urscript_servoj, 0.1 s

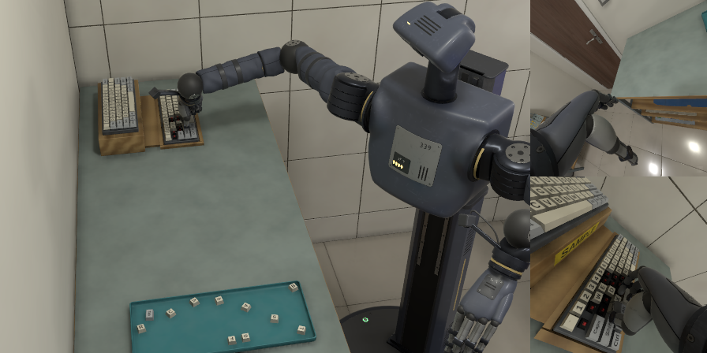R joints 107 119 -114 88 45 -88 103, 139 -780 23, 0 -1 -100, -62 -78 0, 6, tips 18 32 106, 18 62 108, 7 44 67, -10 41 60, -22 40 54. L joints 80 83 -59 125 77 -80 41, 460 351 223, 0 0 -100, -100 0 0, 96, tips 15 12 123, 21 -106 124, 4 -106 125, -13 -107 122, -28 -104 102. Torso joints 679. Base. Camera 1396 694 1284, -59 -54 -61, -68 74 1
servoj([1.8739, 2.0796, -1.9896, 1.5325, 0.7879, -1.5414, 1.7979]) # right
rq_move(239) # right
set_thumb([0.018, 0.032, 0.106]) # right
set_index([0.018, 0.062, 0.108]) # right
set_middle([0.007, 0.044, 0.067]) # right
set_ring([-0.010, 0.041, 0.060]) # right
set_little([-0.022, 0.040, 0.054]) # right
servoj([1.3892, 1.4547, -1.0263, 2.1756, 1.3388, -1.3922, 0.7168]) # left
rq_move(0) # left
set_thumb([0.015, 0.012, 0.123]) # left
set_index([0.021, -0.106, 0.124]) # left
set_middle([0.004, -0.106, 0.125]) # left
set_ring([-0.013, -0.107, 0.122]) # left
set_little([-0.028, -0.104, 0.102]) # left
set_torso([0.679])
set_base([0.000, 0.000, 0.0000])

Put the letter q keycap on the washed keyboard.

servoj([1.8616, 2.0880, -1.9465, 1.5642, 0.7923, -1.5730, 1.7841]) # right
rq_move(240) # right
set_index([0.018, 0.061, 0.108]) # right
set_little([-0.021, 0.040, 0.054]) # right
servoj([1.3887, 1.4562, -1.0265, 2.1754, 1.3394, -1.3907, 0.7157]) # left
set_base([0.000, 0.000, 0.0001])
